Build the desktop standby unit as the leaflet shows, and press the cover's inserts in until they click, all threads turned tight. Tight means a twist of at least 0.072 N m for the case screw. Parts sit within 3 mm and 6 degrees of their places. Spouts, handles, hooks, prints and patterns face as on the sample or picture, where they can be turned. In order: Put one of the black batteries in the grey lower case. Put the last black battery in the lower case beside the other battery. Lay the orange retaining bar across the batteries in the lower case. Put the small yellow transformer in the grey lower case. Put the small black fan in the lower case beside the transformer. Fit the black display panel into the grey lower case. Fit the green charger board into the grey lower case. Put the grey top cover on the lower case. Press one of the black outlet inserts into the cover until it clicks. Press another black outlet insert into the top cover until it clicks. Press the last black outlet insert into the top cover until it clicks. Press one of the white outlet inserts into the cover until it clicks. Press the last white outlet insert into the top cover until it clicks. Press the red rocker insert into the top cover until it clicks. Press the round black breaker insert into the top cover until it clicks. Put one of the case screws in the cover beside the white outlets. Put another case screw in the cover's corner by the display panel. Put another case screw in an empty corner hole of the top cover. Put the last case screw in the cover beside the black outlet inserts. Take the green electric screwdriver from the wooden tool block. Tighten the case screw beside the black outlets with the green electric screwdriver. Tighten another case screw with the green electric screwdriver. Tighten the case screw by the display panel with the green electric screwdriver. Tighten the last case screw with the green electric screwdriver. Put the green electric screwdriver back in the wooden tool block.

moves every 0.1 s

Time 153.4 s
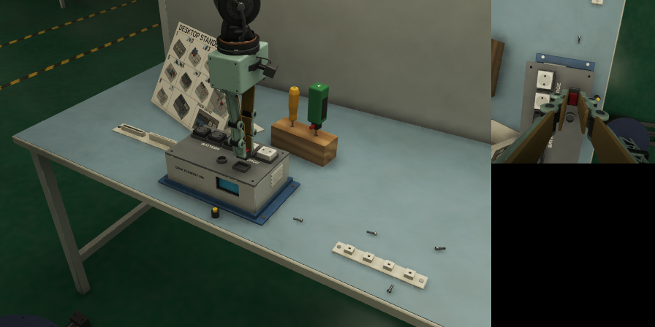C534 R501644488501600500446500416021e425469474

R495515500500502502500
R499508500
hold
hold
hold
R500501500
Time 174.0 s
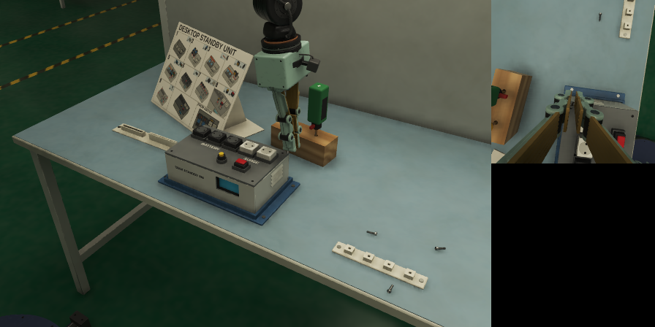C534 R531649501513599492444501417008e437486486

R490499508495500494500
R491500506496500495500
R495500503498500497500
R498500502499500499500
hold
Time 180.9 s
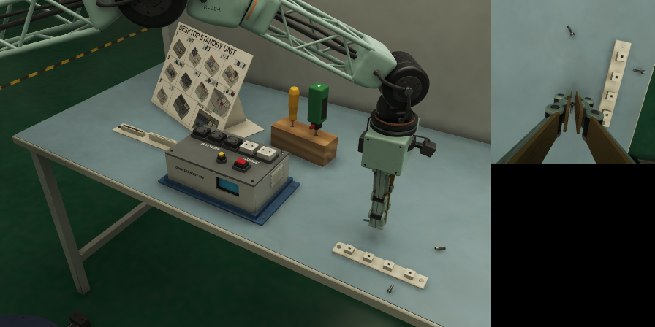C534 R577670453503600499450501414008e468542454

R465473508499501499500
R457479511498501499500
R452483512498502500500
R447488513498502500500
R445491513499502500500
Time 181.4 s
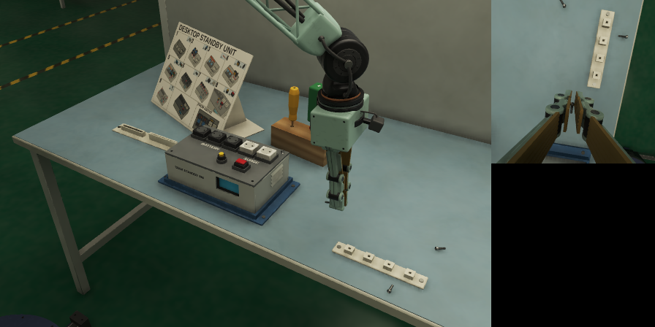C534 R552662459508600497447501415008e454508458

R444493514499501500500
R444495513498501500500
R446498513498502501500
R449499513498502501500
R459500510
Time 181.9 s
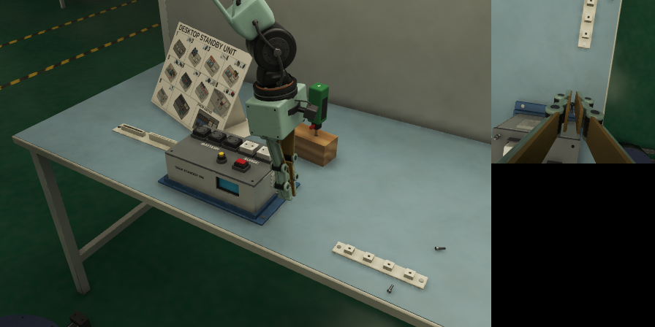C534 R524660466512599494445501416008e440486464

R472501507499501502500
R486501503
R495501501
hold
hold
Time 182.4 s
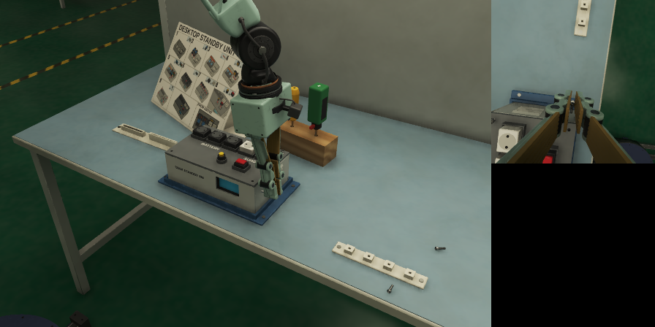C534 R519660467511599493445500417008e438482466

hold
hold
R497499503
R493497505
R493494505
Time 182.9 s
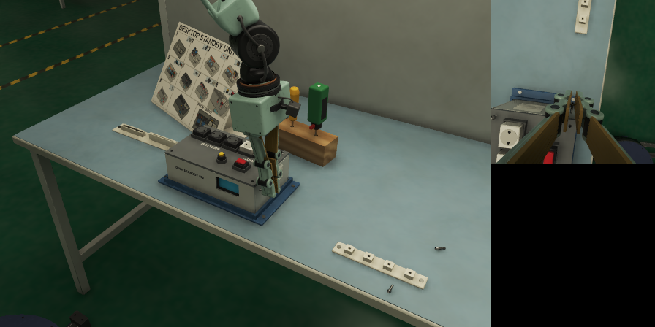C534 R517659468510599493445500417008e437482467

R495493503
R496493502
R496492502
R495491503
R494492504
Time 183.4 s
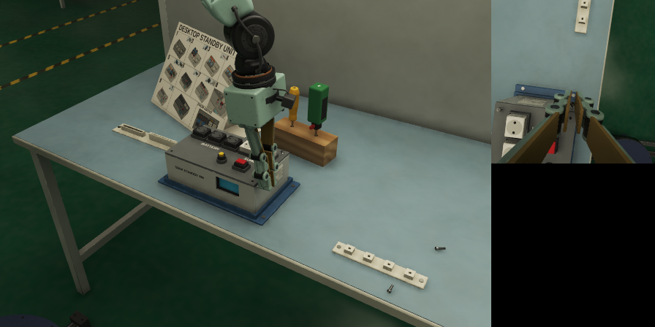C534 R515655470511599493445500417008e434478467

R494494504
R494495504
R495496504
R495497503
R498498501
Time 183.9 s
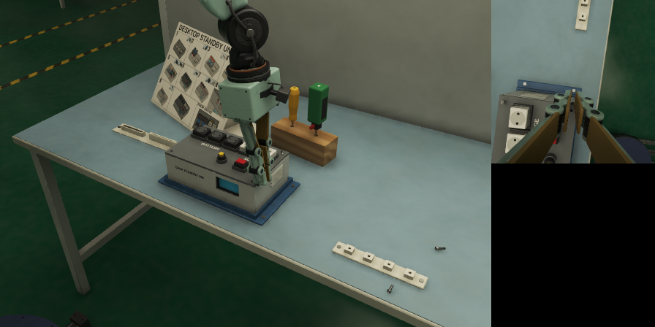C534 R512653471511599493445500417008e432476469

R500497500
R501493500
R500491500
R496492502498500498500
R492497505497500495500
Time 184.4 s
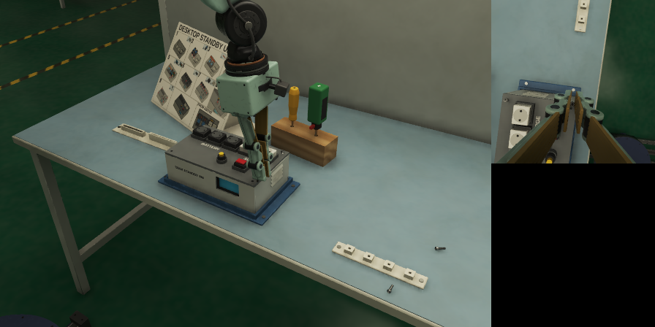C534 R512649471511599492445500417008e430473469

R490499507496500494500
R491499506496500494500
R495499504
hold
hold
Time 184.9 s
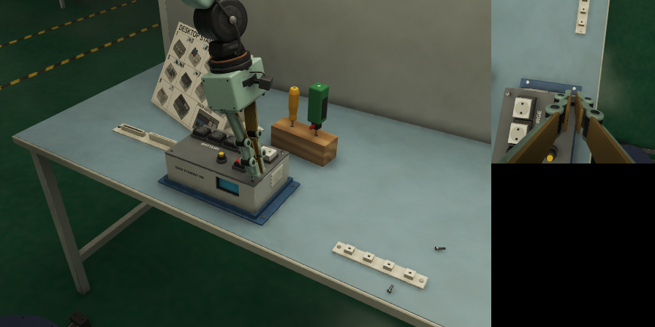C534 R508649474519597488445500417008e426470473

hold
hold
R499502500
R499503500
R499503500
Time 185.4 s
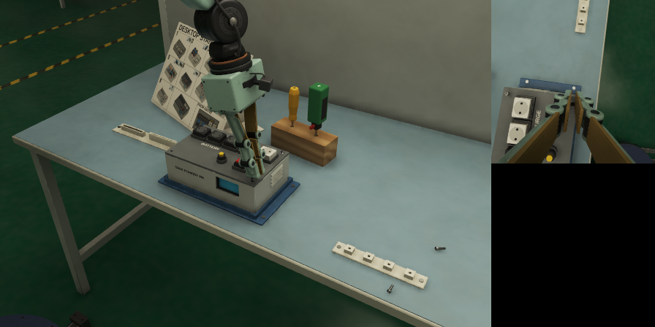C534 R508650474519597488445500417008e426470473

R500503500
R500503500
R500504500
R500505499
R500505500
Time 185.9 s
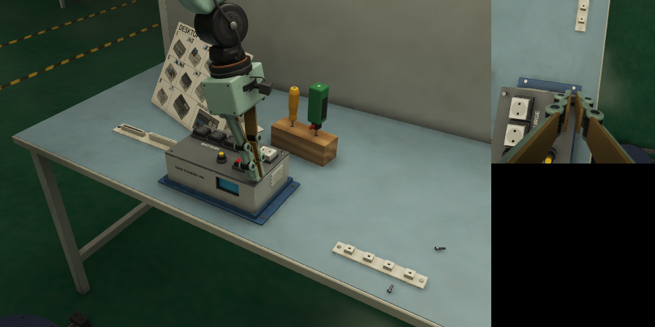C534 R508652474518598488445500417008e427471473

R501505500
R501504500
hold
hold
hold
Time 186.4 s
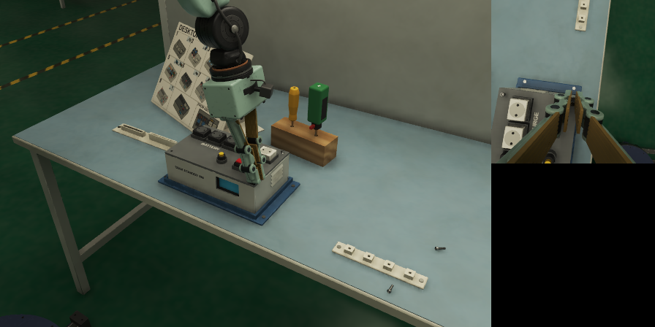C534 R508653474518598488445500417008e428473473

R500500500500500500506
hold
hold
hold
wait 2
R500497500
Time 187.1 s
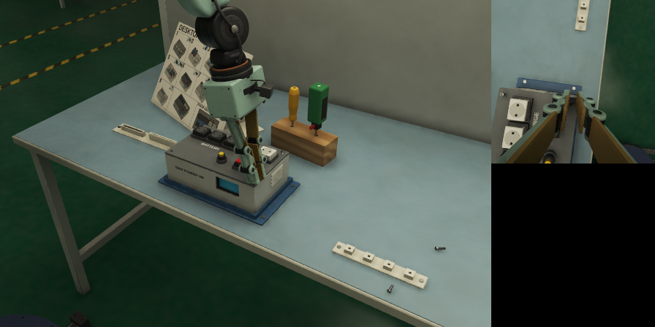C534 R508653474518598488445500417014e428473473

R501492500
R508489498502505499504
R519490494504511498500
R528494490505516497500
R532497490505517497500
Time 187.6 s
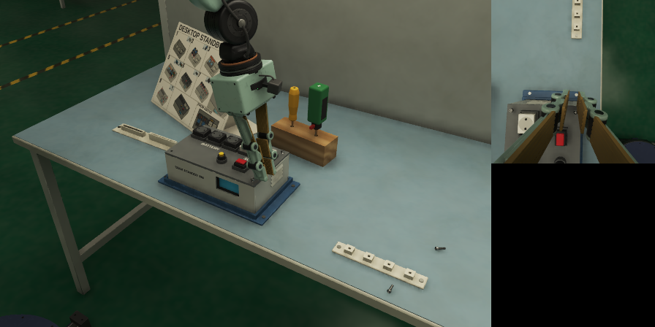C534 R514649472519598489436504423018e429472470

R534499489506518497500
R535501489506518496500
R535501489506518496500
R534500489506518496500
R535501488506518496500
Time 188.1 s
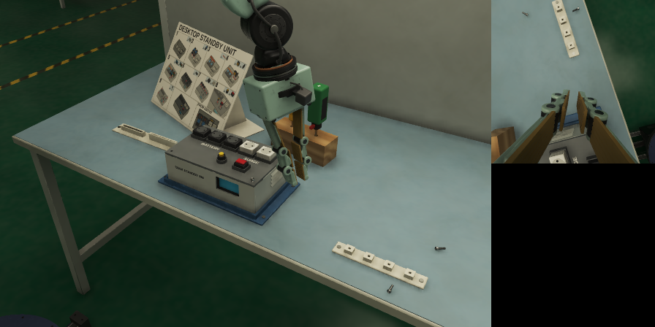C534 R533649466520598493413515452018e436480465

R535502489507518496500
R535502489507518496500
R535502488506518496500
R534502489506518496500
R534502489507518496500
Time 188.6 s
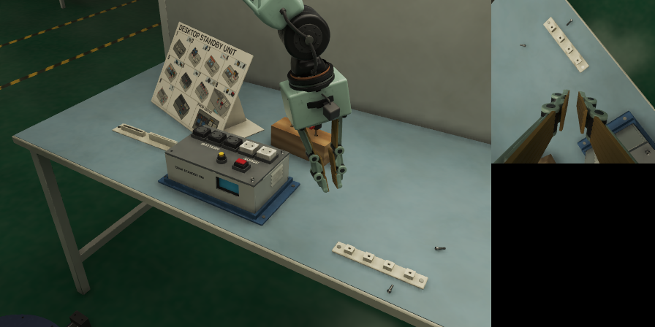C534 R550650461522598497404521482018e444490459

R535503488507518497500
R535504489507518497500
R534505490507518497500
R534504489507518497500
R535505489507518497500
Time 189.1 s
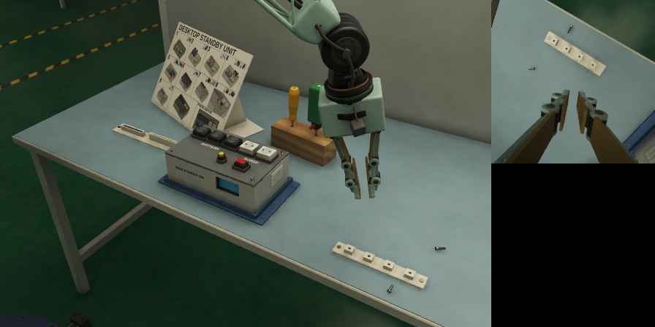C534 R568651455524597502404523518018e452503453

R535506489507518497500
R534507489507518497500
R534507489507518497500
R534509489507518497500
R534510490508518498500
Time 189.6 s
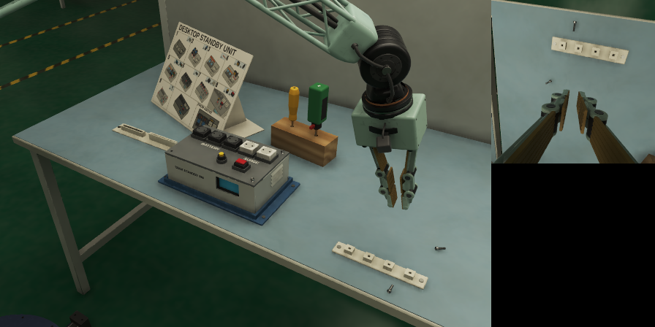C534 R588655449526596506418519554018e460520448

R533512490508518498500
R533513489507518498500
R531516490507518498500
R530519491508518498500
R527524492508518498500
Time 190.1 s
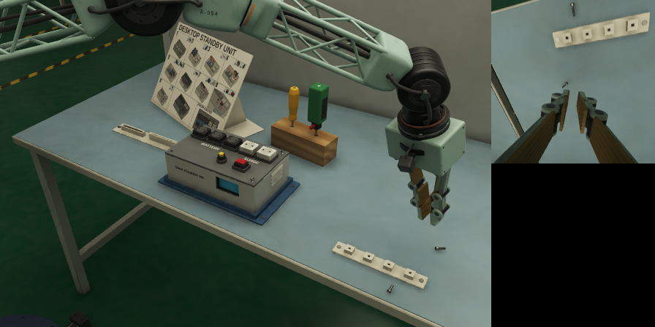C534 R604662444528596510441509580018e468545443

R524528493508517498500
R517527496507515498500
R510522497505511498500
R504512499503507498500
R502505499
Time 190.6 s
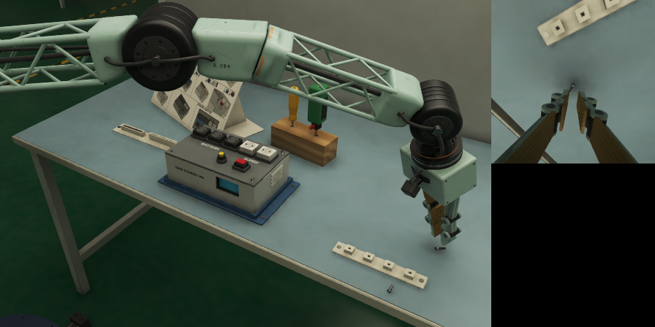C534 R611673442530594513461500592018e471564440

R500501500
hold
hold
R500502499500502501500
R499505499500504501500
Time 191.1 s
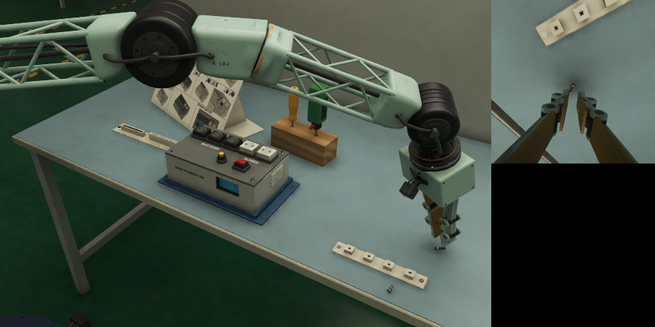C534 R611674442531594513463500593018e471563440

R498509499499506502500
R497509500499506502500
R498510500499504502500
R499511500
R500508500
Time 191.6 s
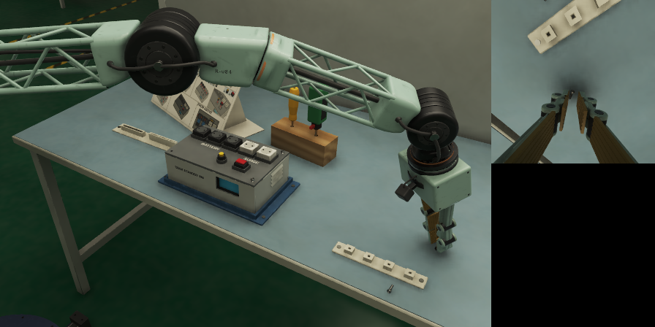C534 R610679441529595509470500596018e472567442

R500506500
R500502500
hold
hold
hold
hold
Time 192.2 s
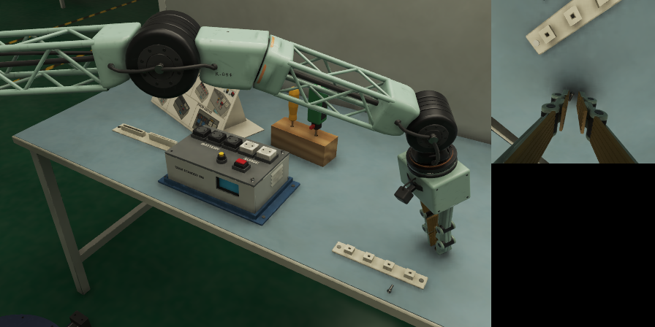C534 R610680441529595509470500596018e472568442

R501502500500500500491
R501502500500500500491
R501502500500500500491
hold
R500501501500500499497
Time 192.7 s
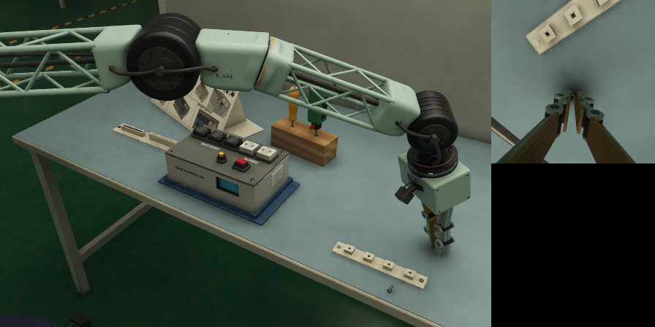C534 R610680441529595509471500596009e472569442

hold
hold
hold
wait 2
R499496500
R498491501
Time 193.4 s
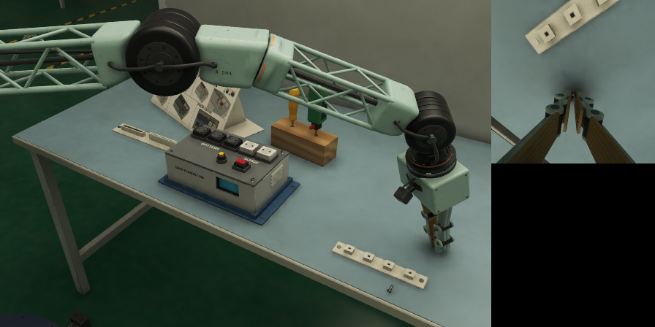C534 R610680442530595509470500596008e472567442

R493487505
R486487510
R476491516
R468495521500500501500
R463500525
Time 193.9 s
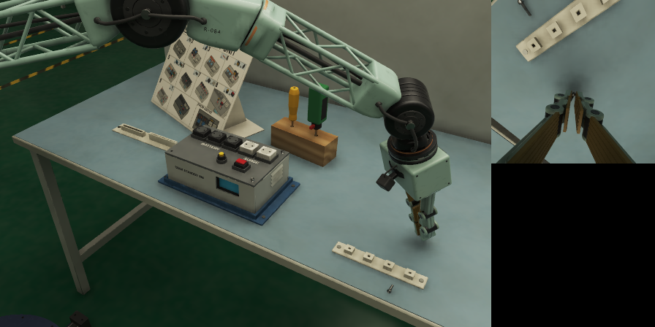C534 R601675448531595509471500596008e468544446

R462501526
R467504522
R474508517
R485511510
R493511504
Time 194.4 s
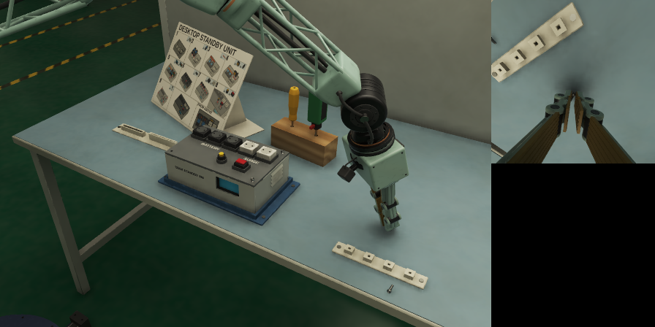C534 R586678458531595509471501596008e464529452

R499507501
hold
hold
R500501500
hold
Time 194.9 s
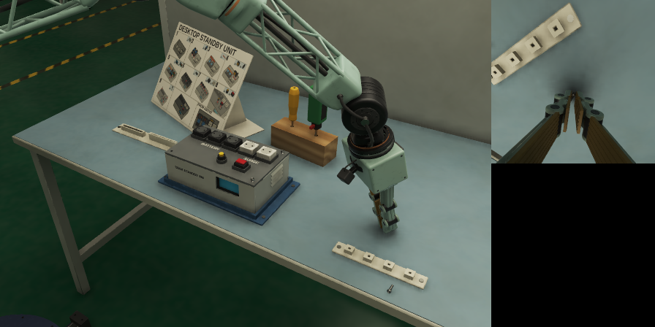C534 R585680458530595509470500596008e464531452

hold
R500500500500500500510
hold
hold
hold
hold
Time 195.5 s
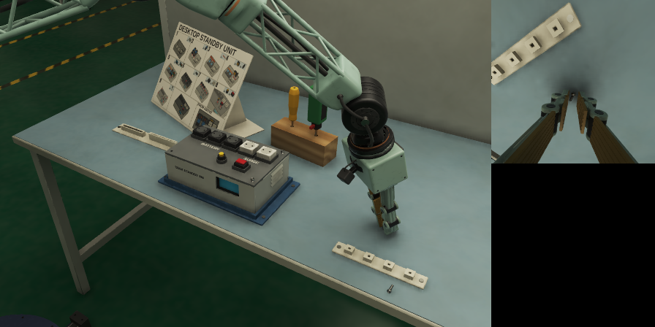C534 R585680458530595509470500596018e464531452

hold
R500498500
R500492500
R500488500499500503500
R498489499498500510500
R497494497496500515500
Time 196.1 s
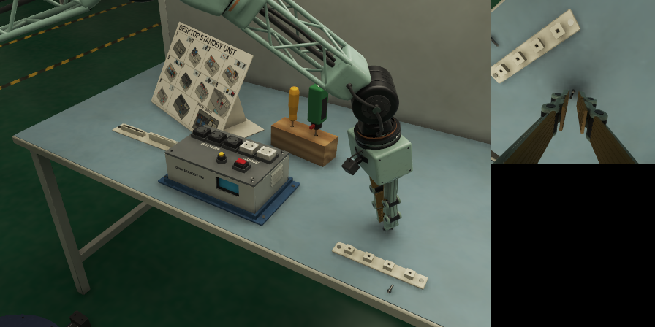C534 R585676458521597507470499596018e465531452

R494497495494500518500
R493497495495500516500
R495500496496500512500
R496501497497500508500
R498501499
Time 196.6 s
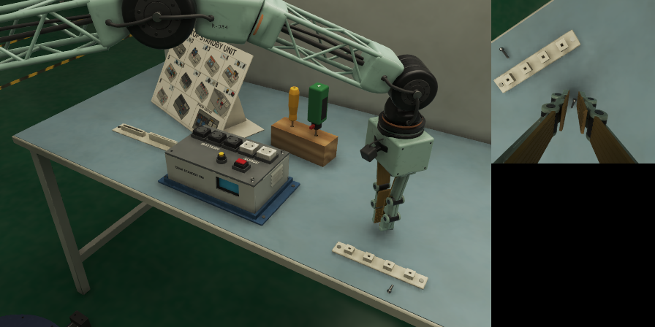C534 R582675456500600500471500596018e470551455

hold
hold
hold
R500505501
R500510502
R501514502
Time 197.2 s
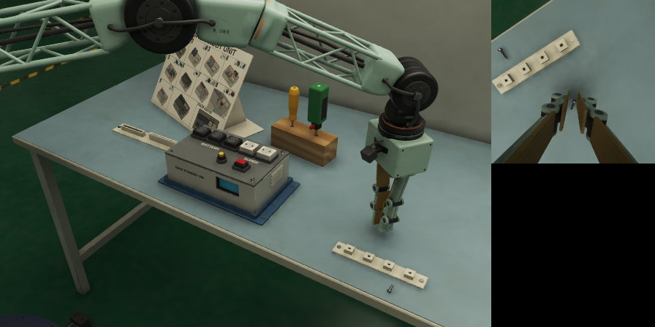C534 R582677456500600500471500596018e470554455

R501512501
R500510500
R500507500
R500503500
hold
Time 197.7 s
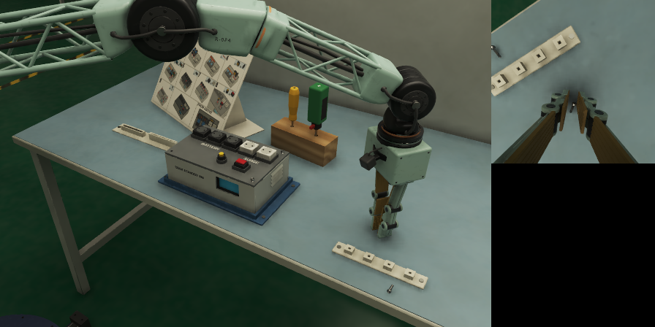C534 R582681456500600500471500596018e471557455

hold
R500502500500501500491
R500502500500501500491
R500502500500500500491
hold
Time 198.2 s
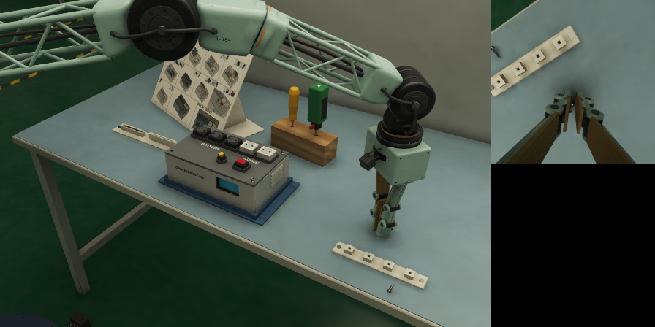C534 R582681456500600500471500596009e471557455

hold
R500501500500500500497
hold
hold
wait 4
R500494500
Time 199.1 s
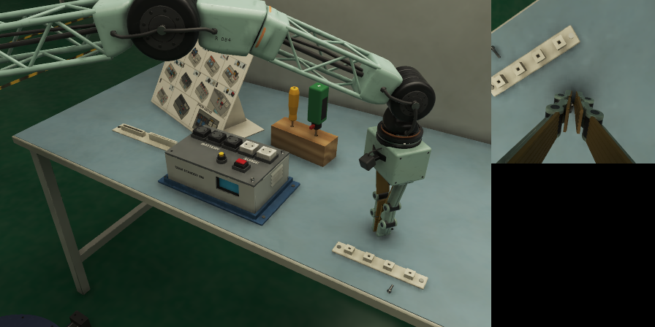C534 R582681456500600500471500596008e471557455

R499485500500499500500
R496471501500497500500
R491461503500496501500
R481456506499495501500
R472457509499494501500
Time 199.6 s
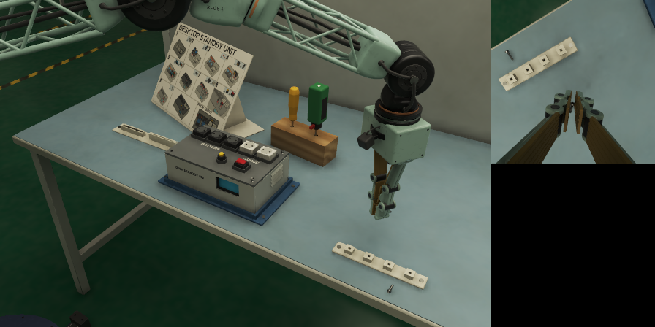C534 R580668457500600500467500594008e467540456

R463462512499493502500
R458467514499493502500
R452474516499493503500
R449476517499493503500
R448482516499494503500
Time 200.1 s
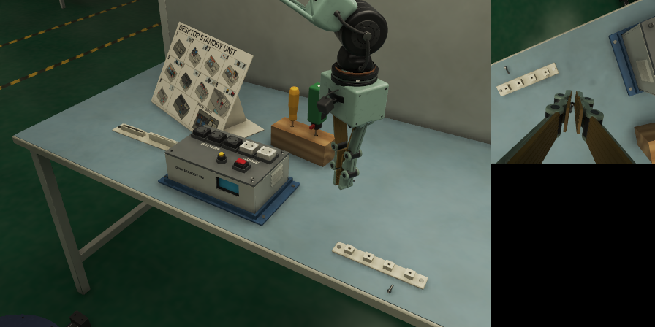C534 R558651464501600498456502590008e453506461

R447484517499494504500
R445487518499493504500
R445490518499493504500
R445492517499493504500
R445492518499493504500
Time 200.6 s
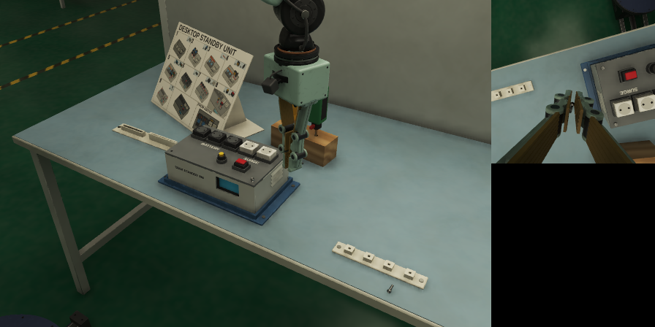C534 R527644473500600496444503583008e438483467

R445494518499493504500
R444495518499493504500
R445497518499493504500
R445498518499493504500
R445498518500493504500
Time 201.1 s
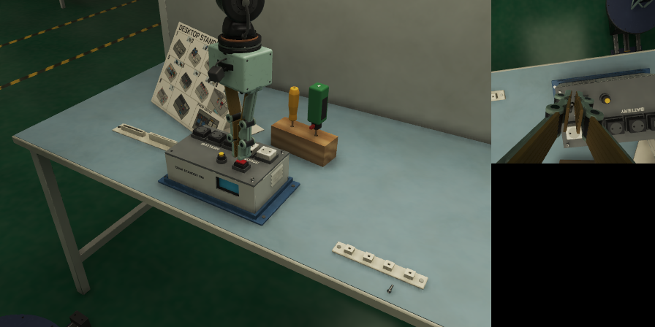C534 R498641482498600493434504575008e423468474

R445499518500494504500
R444500518499494504500
R445502519499493504500
R446506518499493504500
R445510517500493504500
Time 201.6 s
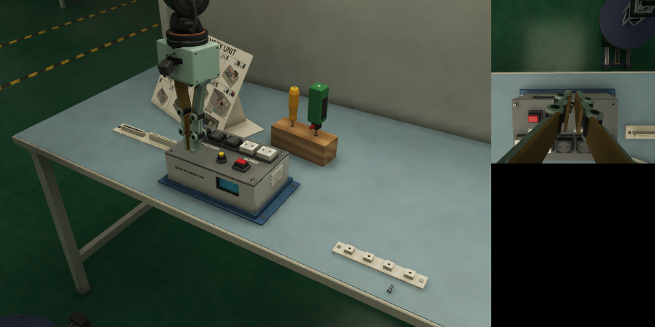C534 R472641490497600492426503567008e411458482

R450516516500493503500
R455521515500494503500
R465529512500495504500
R476533508500495504500
R487530505500496503500
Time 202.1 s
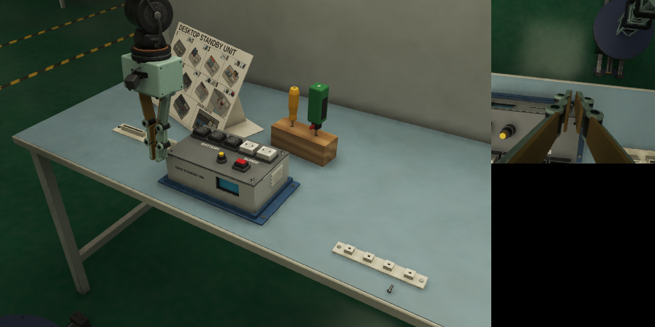C534 R448652497495599490418502558008e411460491

R494522502
R498512500501499501500
hold
hold
R500499500500500500500
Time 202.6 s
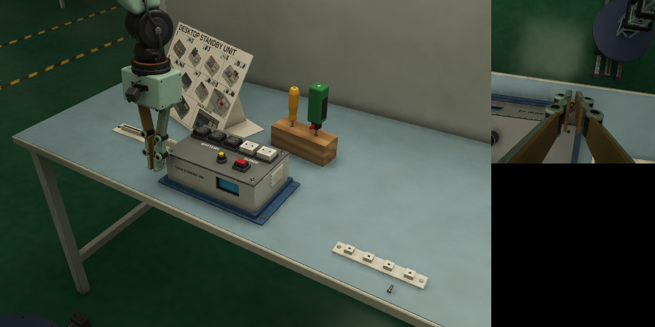C534 R446660498493599490417500555008e415465493

hold
hold
R503499504
R505498507
R505496508
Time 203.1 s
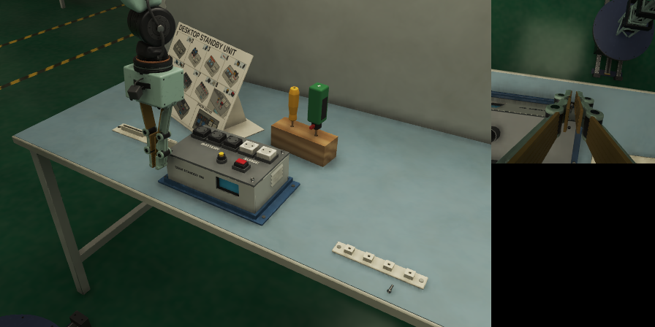C534 R447659500493599490417500555008e415465494

R504495506
R503493505
R503493504
R503492503
R503492505
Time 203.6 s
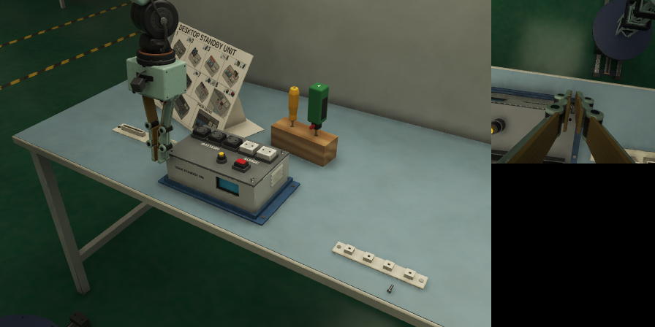C534 R449656502493599489417500555008e413463494

R504493506
R504494506
R505496506
R504497506
R503498505
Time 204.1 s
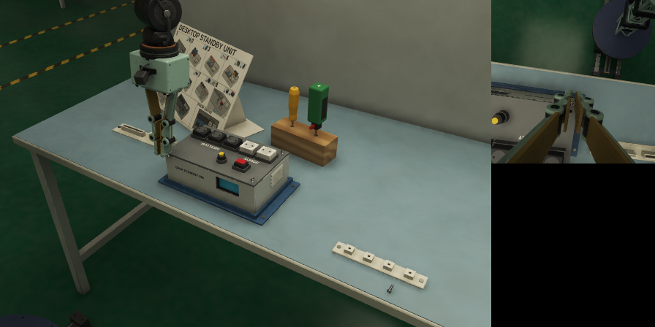C534 R450653505493599489417500555008e411462495

R502498503
R501497501
R500496499
R499493499
R500491501500500500500
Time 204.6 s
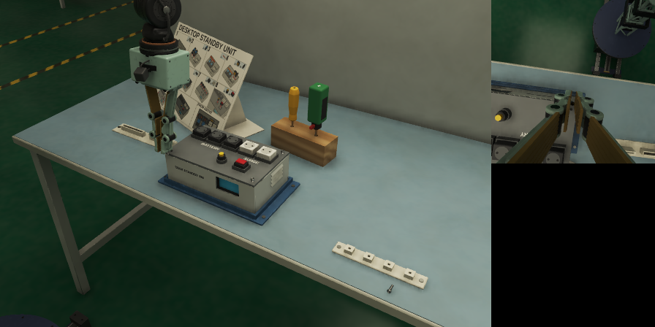C534 R451651505493599490417500555008e410460494

R503493505497500502500
R506498508494500504500
R507501510494500504500
R505499508495500504500
R503499504497500502500
